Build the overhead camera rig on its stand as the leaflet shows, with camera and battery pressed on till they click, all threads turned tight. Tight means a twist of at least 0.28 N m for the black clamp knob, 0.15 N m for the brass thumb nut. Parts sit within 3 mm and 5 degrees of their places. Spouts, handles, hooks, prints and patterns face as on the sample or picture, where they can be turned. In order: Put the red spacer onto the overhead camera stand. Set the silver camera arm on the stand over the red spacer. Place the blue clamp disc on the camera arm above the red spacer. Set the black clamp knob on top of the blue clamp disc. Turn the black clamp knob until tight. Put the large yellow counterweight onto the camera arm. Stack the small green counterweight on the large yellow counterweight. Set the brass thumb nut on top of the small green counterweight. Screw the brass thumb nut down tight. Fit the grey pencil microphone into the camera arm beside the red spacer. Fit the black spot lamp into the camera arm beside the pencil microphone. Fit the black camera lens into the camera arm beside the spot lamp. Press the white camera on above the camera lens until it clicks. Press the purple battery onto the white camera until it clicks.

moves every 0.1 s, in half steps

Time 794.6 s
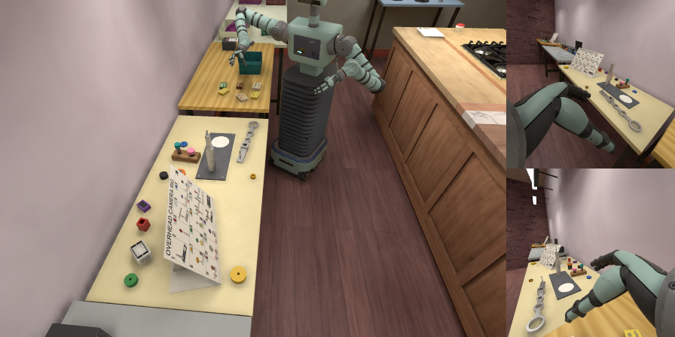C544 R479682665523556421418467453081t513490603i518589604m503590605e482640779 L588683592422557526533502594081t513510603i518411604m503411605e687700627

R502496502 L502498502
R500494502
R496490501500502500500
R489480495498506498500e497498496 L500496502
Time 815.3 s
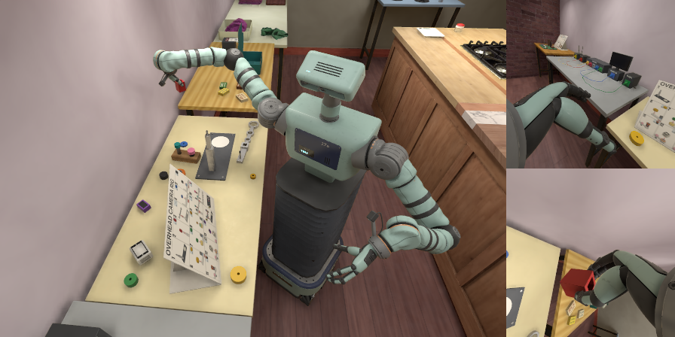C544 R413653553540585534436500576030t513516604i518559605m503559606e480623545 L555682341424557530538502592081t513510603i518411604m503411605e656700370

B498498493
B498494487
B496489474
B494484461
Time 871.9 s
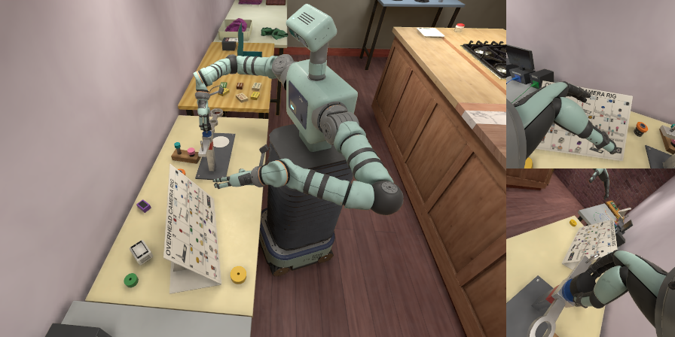C544 R447681503500600499489499401035t514513604i518560605m504560605e474650594 L479667409454557568584502555081t513510603i518411604m503411605e588643366

R500508498501500496500
R500510500
R502512500
R504512499
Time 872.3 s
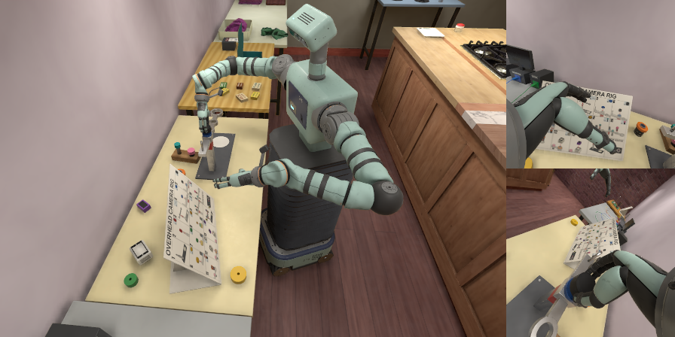C544 R446684502502600499489500401035t514513604i518560605m504560606e474651593 L479667409454557568584502555081t513510603i518411604m503411605e588643366

R502510502
hold
R502500502
hold
hold
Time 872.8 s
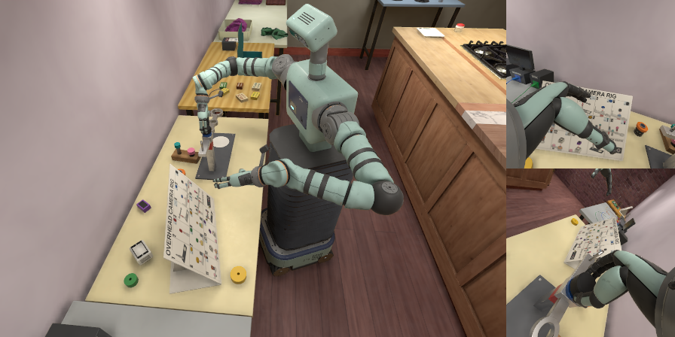C544 R446685503502600499489500401034t514513604i518560605m504560606e474652593 L479667409454557568584502555081t513510603i518411604m503411605e588643366

R504500503500510502500
R505498505501526504500
R505500505503560504500
R503500506502592502500t504516497i499489497m500494498
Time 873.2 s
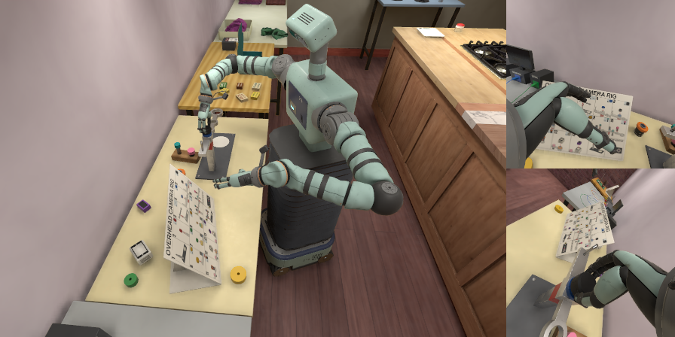C544 R447685503500600501458501409034t513514604i518561606m504561606e475649595 L479667409454557568584502555081t513510603i518411604m503411605e588643366

R503500504500606500500
R503500504498608500500
R502500502498610500500
R502500502500610500500t502511499i499490498m500494499
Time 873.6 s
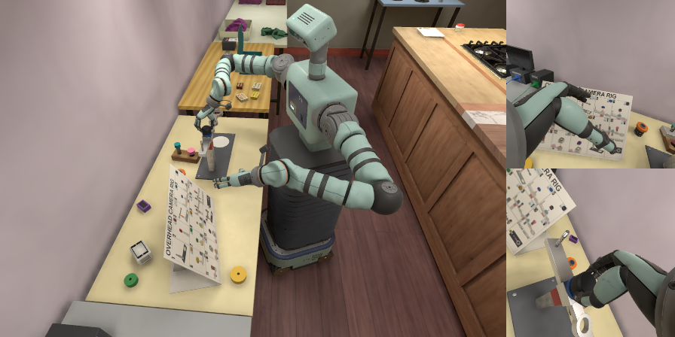C544 R446685503501600500405501470034t514514604i518561605m503561605e470645588 L479667409454557568584502555081t513510603i518411604m503411605e588643366

R504500499502610500500t500504500i500497500m500498500
R502498500502602502500t499500500i500501500m500501500
R502498502500562502500t500499500i500501500m500502500
R502498502500522502500t500498500i500502500m500502500
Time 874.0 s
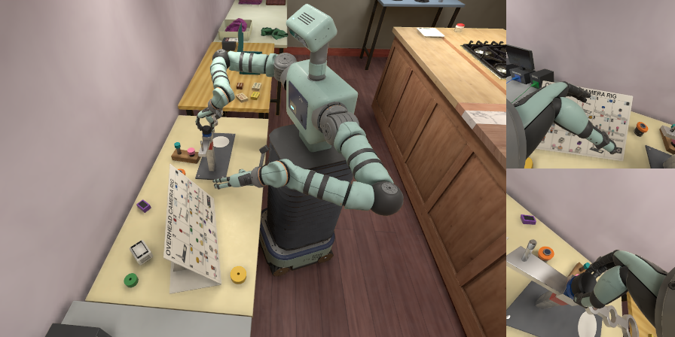C544 R446685503500600500404500527038t513513604i518563605m503563606e464635572 L479667409454557568584502555081t513510603i518411604m503411605e588643366

Rt501498500i500502500m500502500
Rt500496500i500506500m500506500
Rt500498500
Ri500504500
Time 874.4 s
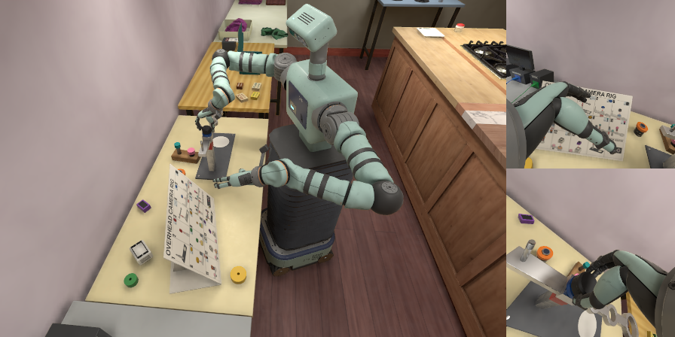C544 R446685503500600500404500528046t513510604i518569606m503569606e463634571 L479667409454557568584502555081t513510603i518411604m503411605e588643366

Rm500501499
R502496502500492500500
R503496504500480500500t499500500i499500500
R503496504500456500500e511544541
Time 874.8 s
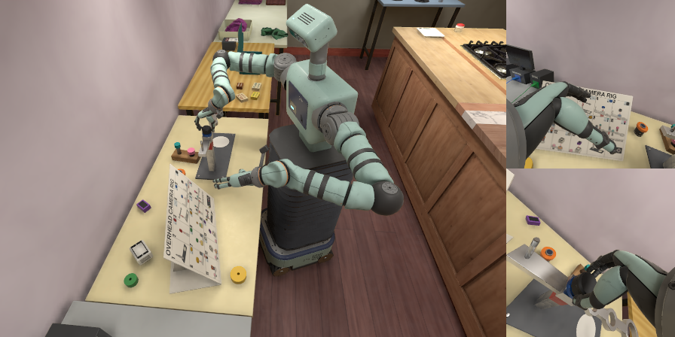C544 R446685503500600500401500516047t513510604i518569606m503569605e464636573 L479667409454557568584502555081t513510603i518411604m503411605e588643366

R504498503500422498500
R505498505500402498500
R503498506498396500500
R503498504498394502500
